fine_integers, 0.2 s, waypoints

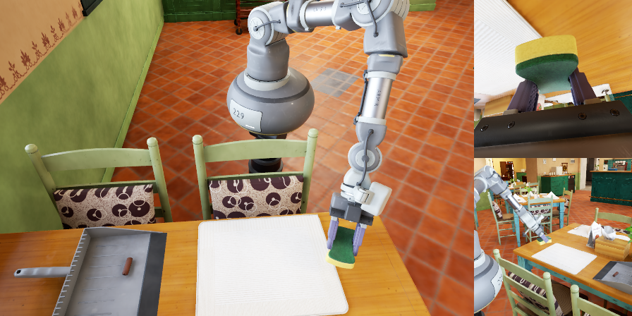R 388 506 75, 53 21 -82, -38 93 0, 47. Camera 844 577 726, -55 -49 -67, -66 75 -2
38772,50632,7549,-4888,24877,1506,4722

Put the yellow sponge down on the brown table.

34415,55209,6002,-5832,24682,1874,4542
